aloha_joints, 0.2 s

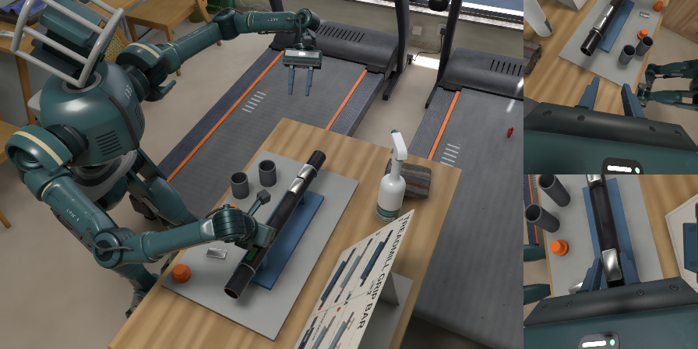R joints 71 15 -40 59 -101 95 -56, 602 -72 130, 1 57 -82, 100 -1 1, 32. L joints 98 74 -84 78 -50 87 -67, 483 382 218, 18 -67 -72, -97 -26 -1, 40. Torso joints 354. Base. Camera 998 -666 1082, -38 58 -72, 87 48 -7
[1.717, 1.293, -1.473, 1.361, -0.865, 1.522, -1.175, 0.37, 1.234, 0.267, -0.704, 1.021, -1.769, 1.666, -0.981, 0.29, 0.354, 0.000, 0.000, 0.000]

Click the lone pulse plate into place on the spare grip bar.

[1.717, 1.293, -1.473, 1.361, -0.865, 1.522, -1.175, 0.37, 1.257, 0.264, -0.701, 1.018, -1.762, 1.682, -0.968, 0.29, 0.354, 0.000, 0.000, 0.000]
